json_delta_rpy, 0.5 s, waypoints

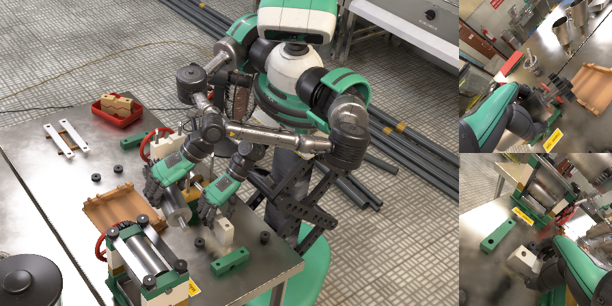R 459 206 53, 0 0 -100, 100 1 0, 48, tips 15 15 125, 21 78 125, 4 78 125, -13 79 122, -27 80 110. L 635 207 235, -1 0 -100, -95 30 1, 40, tips 19 -18 124, 21 -74 125, 4 -72 126, -13 -74 122, -28 -77 109. Base. Camera 1174 1072 1183, -50 -60 -62, -80 60 7

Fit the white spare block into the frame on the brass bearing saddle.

{"right": {"position": {"x": -1.5, "y": -0.5, "z": 1.0}, "rotation": {"roll": 0.0, "pitch": -0.1, "yaw": 0.0}, "grip": 0.35, "thumb": {"thumb_x": 0.1, "thumb_y": 8.2, "thumb_z": 0.0}, "index": {"index_x": 0.0, "index_y": -7.7, "index_z": 0.0}, "middle": {"middle_x": 0.0, "middle_y": -7.2, "middle_z": 0.0}, "ring": {"ring_x": 0.0, "ring_y": -8.9, "ring_z": 0.1}, "little": {"little_x": 0.0, "little_y": -4.3, "little_z": 0.0}}, "left": {"position": {"x": -1.8, "y": -0.8, "z": 6.4}, "rotation": {"roll": 0.3, "pitch": -0.2, "yaw": 0.0}, "grip": 0.26, "thumb": {"thumb_x": 2.1, "thumb_y": -51.0, "thumb_z": -23.0}, "index": {"index_x": -1.0, "index_y": 31.0, "index_z": -10.4}, "middle": {"middle_x": 0.7, "middle_y": 16.0, "middle_z": -6.1}, "ring": {"ring_x": 0.4, "ring_y": 7.4, "ring_z": -1.6}, "little": {"little_x": 1.0, "little_y": 3.3, "little_z": -0.1}}, "base": {"forward": 0.1, "left": -0.1, "turn_left": 0.0}}
